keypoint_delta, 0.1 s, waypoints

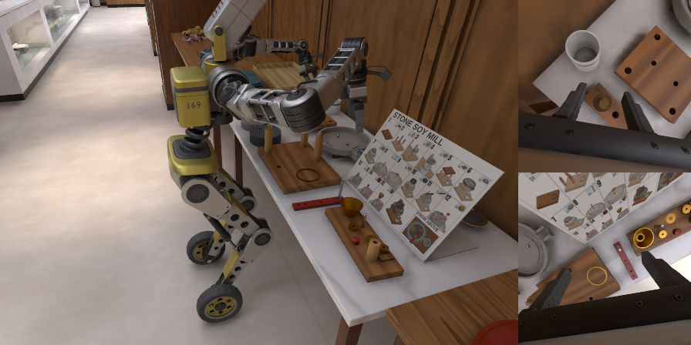R 295 416 947, 17 98 -1, -5 0 -100, 110. L 289 561 1694, 37 87 -33, -67 0 -74, 56. Base. Camera 697, 0 54 84, 100 -1 0

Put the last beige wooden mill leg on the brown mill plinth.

R501500500496500500500500500 L500550500 B500500500
